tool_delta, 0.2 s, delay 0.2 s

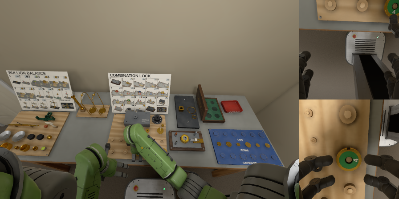R -63 759 203, 0 100 0, -3 0 -100, 47, tips 19 -32 130, 18 31 131, -18 31 131, -18 -32 130. L -183 676 87, 0 100 0, 100 0 -2, 126, tips 18 74 147, 18 -74 147, -18 -74 147, -18 74 147. Base. Camera 797, 0 79 61, 100 0 0

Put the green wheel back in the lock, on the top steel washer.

R500499534501499500496t500502500i500497500m500497500r500503500 B500500500
